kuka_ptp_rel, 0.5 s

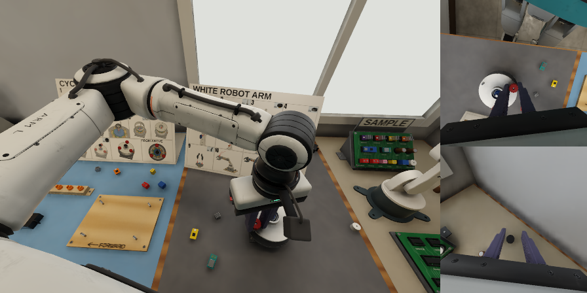R joints 94 53 -116 42 -94 46 39, 640 -672 75, 43 -40 -81, -67 -74 0, 44. L joints 94 13 -91 113 93 -88 130, 324 -7 95, 0 0 -100, -50 87 0, 24. Torso joints 320. Base. Head 18 44. Camera 148 25 493, 69 22 -69, 31 -95 0

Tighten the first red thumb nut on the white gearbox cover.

R: PTP_REL {A1 0.18, A2 0.03, A3 0.00, A4 0.06, A5 -0.03, A6 0.17, A7 -0.04}
L: PTP_REL {A1 -0.76, A2 -0.04, A3 0.75, A4 0.07, A5 -0.57, A6 -0.92, A7 -61.64}
L: GRIP(1.0)
SET_torso({t1 -1.5})
